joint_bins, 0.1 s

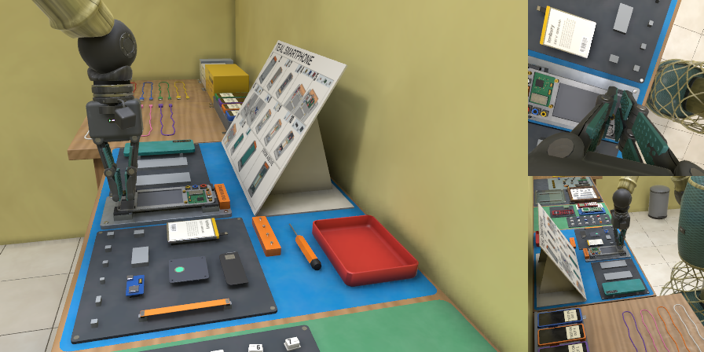R joints 155 -5 34 116 -23 -48 143, 569 42 56, -1 -15 -99, -100 6 0, 9. Torso joints 419. Camera 603 -649 359, 28 88 -39, 96 -29 2

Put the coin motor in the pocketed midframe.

127 127 128 128 128 129 128 15 128
